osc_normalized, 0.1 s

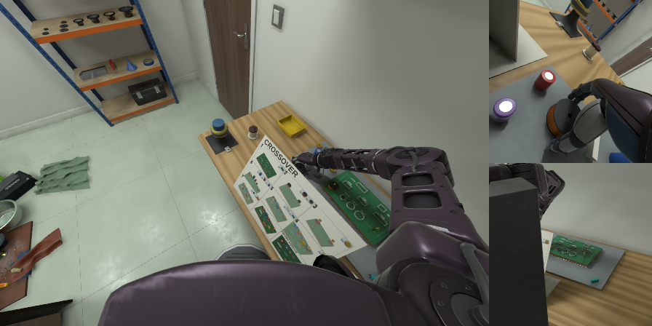R 521 -267 31, 0 0 -100, 76 66 0, 69, tips 13 -1 104, 20 80 105, 6 80 105, -8 34 55, -18 33 50. Base. Camera 121 -3 706, 54 0 -84, 0 -100 0

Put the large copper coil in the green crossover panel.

[0.000, 0.000, 0.000, 0.000, 0.000, 0.000, -0.43, 0.000, 0.000, 0.000, 0.000, 0.000, 0.000, 0.000, 0.000, 0.000, 0.000, 0.000, 0.000, 0.000, 0.000, 0.000, 0.000, 0.000, 0.000]
